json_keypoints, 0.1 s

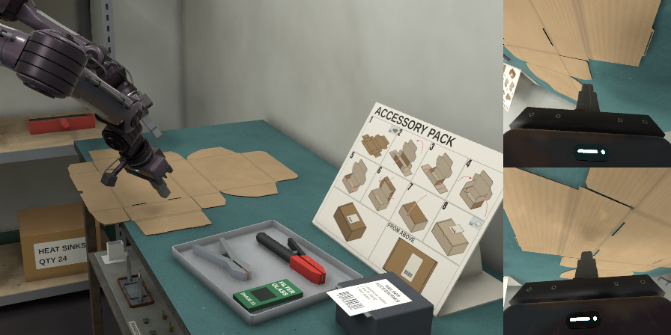R 487 -122 45, 45 33 -83, -56 83 3, 0. L 536 290 52, 53 -46 -72, 17 88 -44, 0. Base. Camera 268 -1602 660, 26 90 -35, 96 -27 1
{"right": {"points": [433.8, -161.3, 144.9, 492.9, -130.0, 44.7, 481.6, -113.5, 45.3]}, "left": {"points": [472.7, 345.2, 137.4, 537.6, 298.9, 47.1, 534.2, 281.3, 56.0]}, "base": [0.0, 0.0, 0.000]}

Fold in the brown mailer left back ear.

{"right": {"points": [408.0, -144.4, 147.1, 463.1, -111.6, 45.2, 451.3, -95.5, 45.9]}, "left": {"points": [480.8, 358.3, 134.2, 543.6, 299.6, 49.7, 540.5, 282.6, 61.9]}, "base": [0.0, -0.1, 0.000]}
